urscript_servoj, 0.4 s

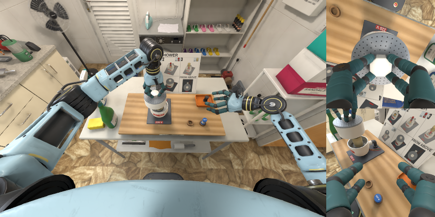R joints -11 51 8 117 -91 58 -134, 473 -241 255, 50 67 -55, 80 -60 0, 64, tips 19 -40 131, 19 40 131, -19 40 131, -19 -40 131. L joints 69 14 -63 78 -115 106 164, 519 49 263, -1 1 -100, -31 95 1, 21, tips 19 19 130, 19 -19 130, -19 -17 130, -19 17 130. Torso joints 845. Base. Head 1 56. Camera 125 -1 702, 56 1 -83, 2 -100 0
servoj([-0.1908, 0.8837, 0.1411, 2.0488, -1.5860, 1.0068, -2.3358]) # right
rq_move(110) # right
set_thumb([0.019, -0.040, 0.131]) # right
set_index([0.019, 0.040, 0.131]) # right
set_middle([-0.019, 0.040, 0.131]) # right
set_ring([-0.019, -0.040, 0.131]) # right
servoj([1.2045, 0.2487, -1.1063, 1.3595, -2.0073, 1.8416, 2.8549]) # left
rq_move(207) # left
set_thumb([0.019, 0.019, 0.130]) # left
set_index([0.019, -0.019, 0.130]) # left
set_middle([-0.019, -0.017, 0.130]) # left
set_ring([-0.019, 0.017, 0.130]) # left
set_torso([0.845])
set_base([0.000, 0.000, 0.0000])
set_head([0.0155, 0.9772])

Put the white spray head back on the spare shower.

set_ring([-0.019, -0.039, 0.131]) # right
servoj([1.1526, 0.1976, -1.1596, 1.2852, -2.0620, 1.7393, 2.8452]) # left
rq_move(241) # left
set_thumb([0.018, -0.003, 0.120]) # left
set_index([0.023, 0.018, 0.107]) # left
set_middle([-0.015, 0.016, 0.110]) # left
set_ring([-0.015, -0.018, 0.107]) # left
